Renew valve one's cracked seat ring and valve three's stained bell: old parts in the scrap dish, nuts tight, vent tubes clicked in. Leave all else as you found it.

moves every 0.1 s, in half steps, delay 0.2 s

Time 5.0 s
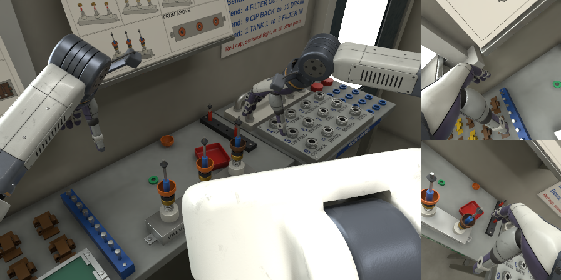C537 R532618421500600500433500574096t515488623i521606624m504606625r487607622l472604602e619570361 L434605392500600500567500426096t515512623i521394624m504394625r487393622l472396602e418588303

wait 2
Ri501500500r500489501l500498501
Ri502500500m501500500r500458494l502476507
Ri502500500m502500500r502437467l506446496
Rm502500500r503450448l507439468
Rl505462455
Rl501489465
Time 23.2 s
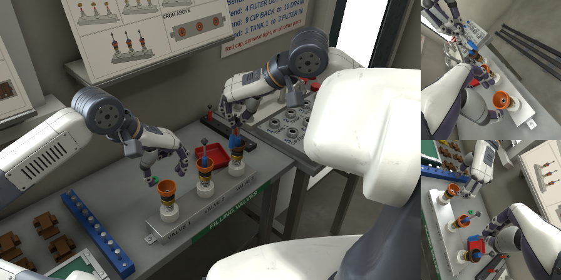C537 R513608405493597524401489513000t515541624i524551625m506553625r490542560l479540554e609604377 L474628383500600500416500446053t515487624i524419625m507419625r490460566l479461560e397601317

L500542500
L501536502t500495500i500505500
L500522500t500496500i500505500m500504500
Lt500496500i500505500m500504500
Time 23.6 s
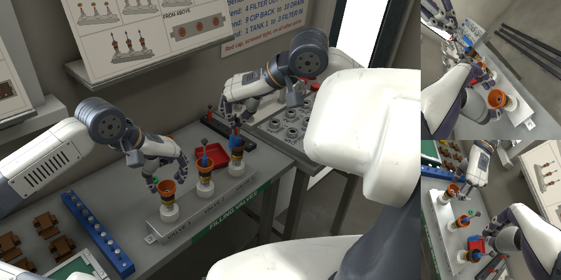C537 R513608405493597524401489513000t515541624i524551625m506553625r490542560l479540554e609604377 L474634383500600500416500446044t515483624i524423625m507424625r490460566l479461560e397603316

Lt500496500i500505500m500504500
Lt500496500i500505500m500504500
Lt500501500i500499500m500505500
Lt500497500i500501500m500501500
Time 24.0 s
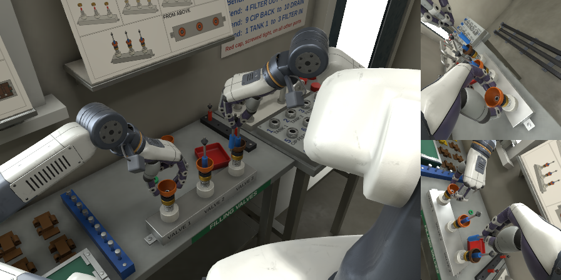C537 R513608405493597524401489513000t515541624i524551625m506553625r490542560l479540554e609604377 L474636383500600500416500446037t515480624i524428625m507428625r490460566l479461560e397604315

Lt500492498i500503499m500501499r500500498l500500498
Lt500488498i499505499m500502499r500500497l500500497
Lt500492499i499504499r500500497
L500492500t501492499i499505499m500505499r500500497l501499497
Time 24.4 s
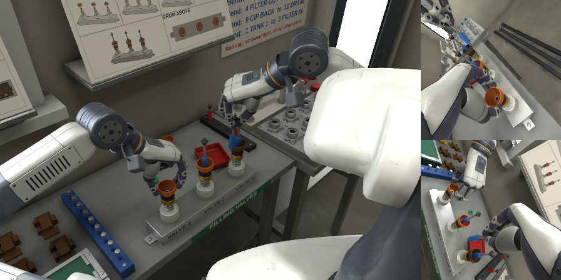C537 R513608405493597524401489513000t515541624i524551625m506553625r490542560l479540554e609604377 L474636383500600500416500446036t515479624i524429625m507428625r490460565l479461559e397604315

L500476500r500500497
L494462502500496500500r500500497l501499498
L484456501500484500500t501491498i500505499r500500497l500500498
L466464498500466500500l500500498
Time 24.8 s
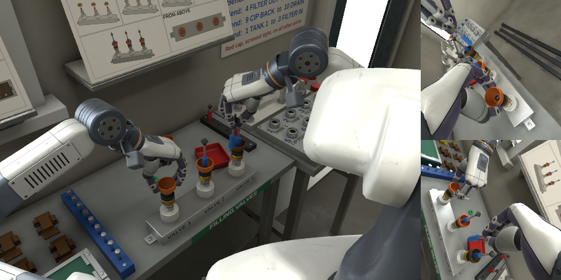C537 R513608405493597524401489513000t515541624i524551625m506553625r490542560l479540554e609604377 L474633383500600500416500446035t515479624i523429625m507429625r490460561l479460555e397603316

R500500500 L446480496500446500500r500499497l500500498
L436506497500434500500t501490499l500499498
L434532497500432500500
L447560497500444500500t501489498i499506499m499505498r500499499l500499499
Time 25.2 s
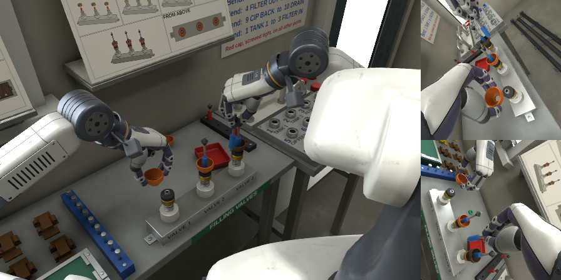C537 R513608405493597524401489513000t515541624i524551625m506553625r490542560l479540554e609604377 L466627383500600500435500424035t515479624i524429625m507429625r490460558l479460553e395601310

L462584499500460500500t501488498l500499499
L477598499501476502500r500499499
L487606500501486502500m500505499r499499499
L494600500
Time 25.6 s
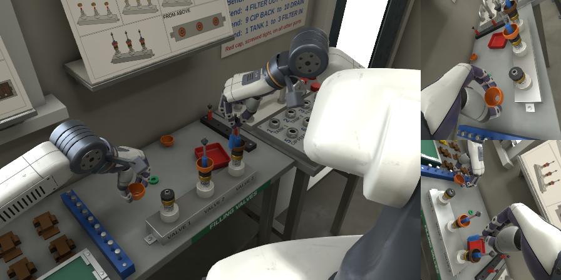C537 R513608405493597524401489513000t515541624i524551625m506553625r490542560l479540554e609604377 L456640383501600500466500406034t515479624i524429625m506429625r490459557l478458551e393601299

L498586499
L499568498
L500546500
L504530499t502494499i500503500m500503499
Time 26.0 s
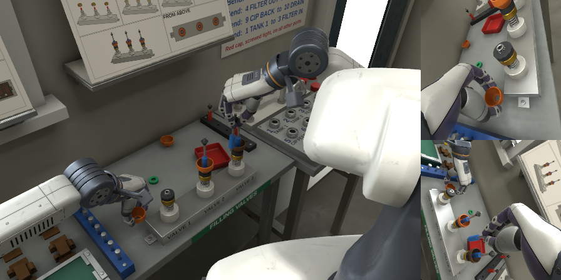C537 R513608405493597524401489513000t515541624i524551625m506553625r490542560l479540554e609604377 L454660383500600500470500405034t515479624i524429625m506429625r490458556l478458551e393604297

Lt501500500i500499500m500501500
Lt501502500i500498500m500498500
Lt501504500i500495500m500496500
Lt501508500i500491500m500491500r500501502l500501501
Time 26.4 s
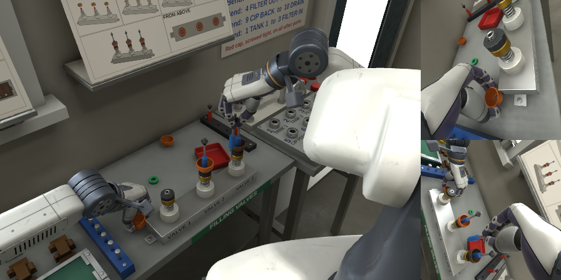C537 R513608405493597524401489513000t515541624i524551625m506553625r490542560l479540554e609604377 L454664383500600500470500405037t514480624i524428625m506428625r490458556l478458551e393605297

Lt501508500i500493500m500492500r501503503l501503503
Lt500504500m500495500r500501506l500501504
Lr500500504l500501503
Lr500501503l500499504
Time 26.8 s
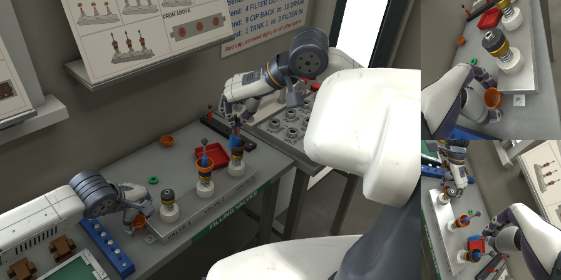C537 R513608405493597524401489513000t515541624i524551625m506553625r490542560l479540554e609604377 L455665383500600500469500405053t515488624i524420625m506419625r490460560l478460554e393606298

Lr500500502l501501504
Lr500500502l501501504
Lr500500502
Lr500500502
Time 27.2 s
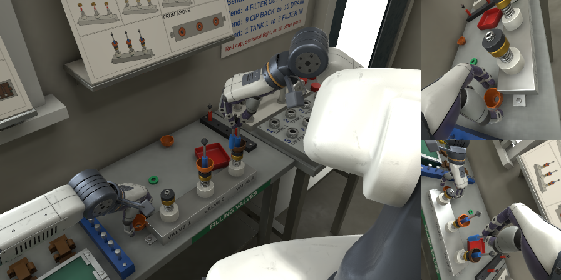C537 R513608405493597524401489513000t515541624i524551625m506553625r490542560l479540554e609604377 L455665383500600500469500405053t515488624i524420625m506419625r490460564l479461559e393606298

L500498500r500500502
L500482500
L500462500
L500434500500502500500
L504412501500506500500t500495500i500505500m500505500
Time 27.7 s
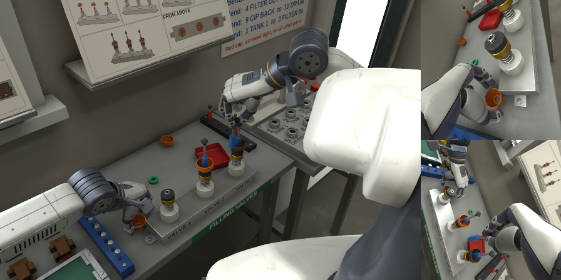C537 R513608405493597524401489513000t515541624i524551625m506553625r490542560l479540554e609604377 L454662383500600500469500405053t515488624i524420625m506419625r490460566l479461560e393605297

L511398501500520500500e499478509
L519398500500536500500t500495500i500505500m500505500
L532416503500558500500i500502500m500502500
L544442501498576499500t501488498i499506499m500506498r500499498l500499498
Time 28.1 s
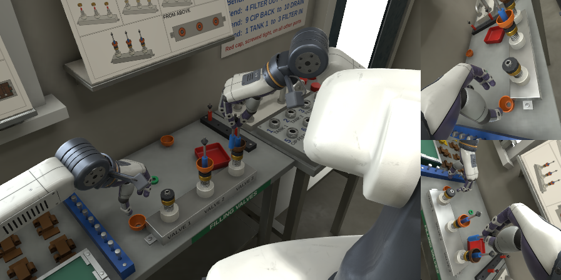C537 R513608405493597524401489513000t515541624i524551625m506553625r490542560l479540554e609604377 L457641383500600501457500410044t515483624i524424625m506424625r490460566l479461560e393601298

L549468502498586499500t500496499i500503499m500503499r500499500l500499500
L549486502500588500500t500501500i500499500m500499500l500500501
L549500502500586500500m500497501r500500501
L545508503500582500500
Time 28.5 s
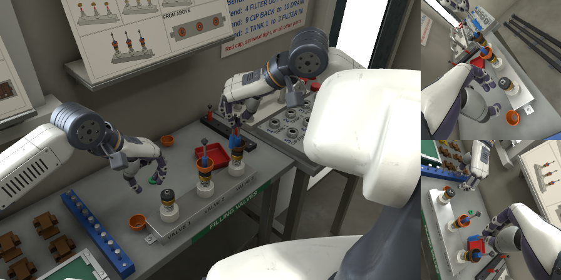C537 R513608405493597524401490513000t515541624i524551625m506553625r490542560l479540554e609604377 L466633383500600500415500448035t515478624i524428625m506427624r490459566l479460559e395602310

L534522502499564498500e525514559
Re504494499 L523536501500544500500t500495500i500504500m500504500e519512540
L513540500500522500500
L504536499i500504500m500505500
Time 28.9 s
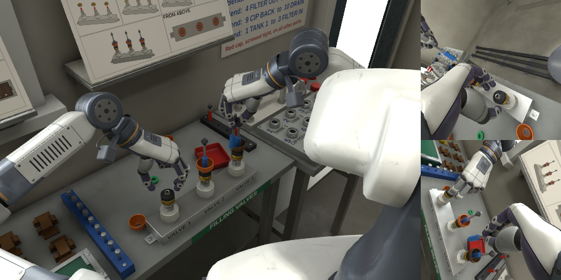C537 R513608405493597524401489513000t515541624i524551625m506553625r490542560l479540554e610603377 L474637384500600500400500492038t515480624i524426625m506426625r490460566l478461560e400605323

L500524500t500496500i500504500m500505500
Lt500501500i500504500m500504500
L500502500i500504500m500505500
Li500504500m500505500
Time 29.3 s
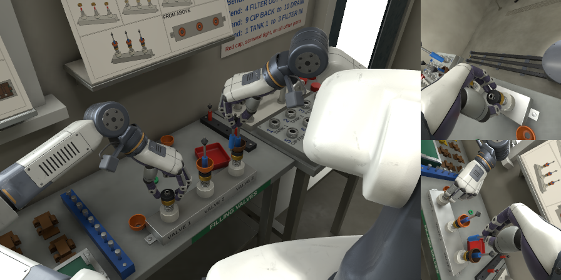C537 R513608405493597524401489513000t515541624i524551625m506553625r490542560l479540554e610603377 L474642383500600500400500496029t515476624i524431625m506432625r490460566l478461560e400607323

Li500504500m500505500
Li500504500m500505500
Li500505500m500499500
Lt500494499i500502499m500503498l500500499
Lt501483496i499507497m500508496r500500497l501500497
Lt502475493i498511496m500512495
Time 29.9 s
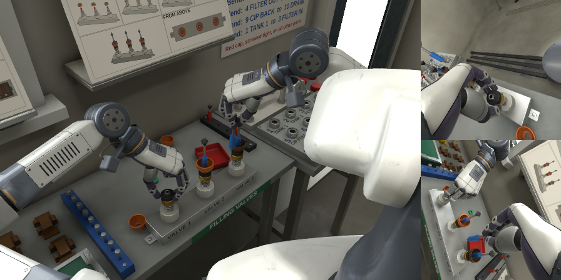C537 R513608405493597524401489513000t515541624i524551625m506553625r490542560l479540554e610603377 L474642383500600500400500496026t515478624i524437626m506436626r490460566l478461560e400607323

Lt501482495i498509497m500510496r500500497l501499497
L500498500500478500500i498510497r500500497l501500497
L500500500500440500500l500500498
L498500501500410500500t501482495r500500497l500500498
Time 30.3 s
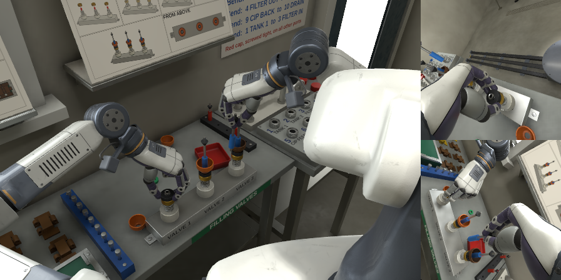C537 R513608405493597524401489513000t515541624i524551625m506553625r490542560l479540554e610603377 L474642383500600500400500490022t515474624i524437625m507437625r490460562l479460556e400607322

L499498502500400500500t503479494i498510497m499512496r500500497l500500498
L499500502500400500500t505476493i498512496m499513495l500499498
L497500503502402501500t506474491i498513495m499514494r500499497l500499498
L496500501501404502500t504481495i498510497m499510496l500499498e503492510
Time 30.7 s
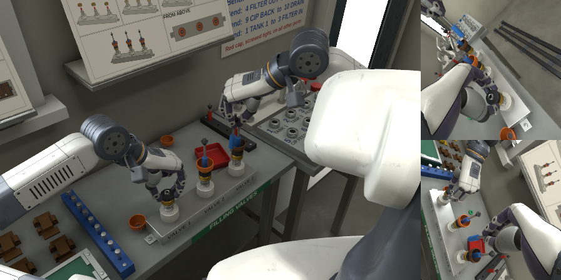C537 R513608405493597524401489513000t515541624i524551625m506553625r490542560l479540554e610603377 L474642383500600499422500438021t513474624i524438625m506437625r490460559l479460554e397605314

L498500501500400500500t503482495i498509497
L499500502500408500500t502488497i499507498m500507497
L499500502500444500500t500497499i500502499m501502499r500500501l500500501
L500500506t499501500i500499500m501499500
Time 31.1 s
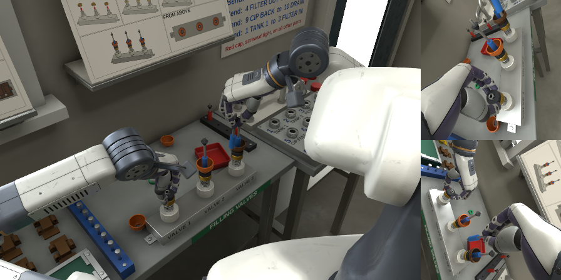C537 R513608405493597524401489513000t515541624i524551625m506553625r490542560l479540554e610603377 L474642384500600500480500402021t515474624i524438625m506437625r490459557l478459552e397604316

L499500509500498500500t500502500i500496500m500497500
L499500511t500504500i500491500m500491500r500500501l500501501
L500500513t500503500r500501504l500500502
L504500513l500500502
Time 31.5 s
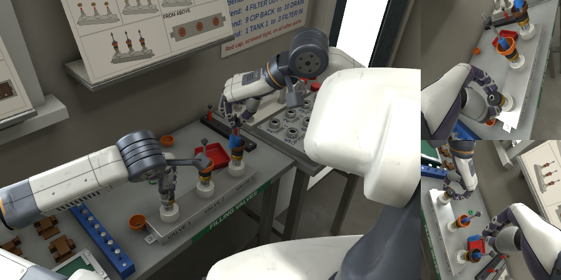C537 R513608405493597524401489513000t515541624i524551625m506553625r490542560l479540554e610603377 L474642385500600500496500400029t515479624i524435625m507435625r490459558l478459553e399605321

L515500514l501501505
L524500516r500500502
L522500525t501493499i499499500r500500502l501501504
L510500532t502490499r500500502l500500502
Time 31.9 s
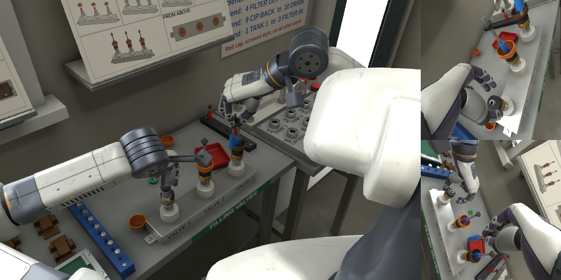C537 R513608405493597524401490513000t515541624i524551625m506553625r490542560l479540554e610603377 L475642387500600500495500400044t514487625i524429625m507428625r491460562l479460557e400605323

L496500535t500488499r500500502
L480500531t497486499r500500502
L470500518t494488499e491490484
L463500503t491492499
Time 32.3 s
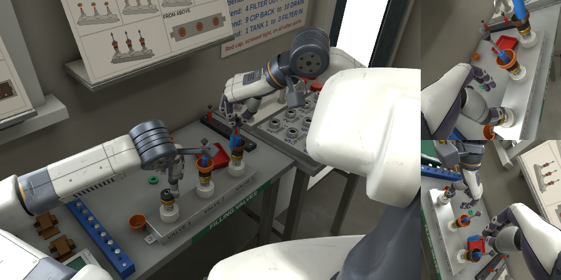C537 R513608405493597524401489513000t515541624i524551625m506553625r490542560l479540554e610603377 L478641393500600500496500400040t521483624i523428625m507428625r491460564l479461559e403606328

L467500487t491499499
L476502476t494504500
L491502469t497507501
L505500469t500508501
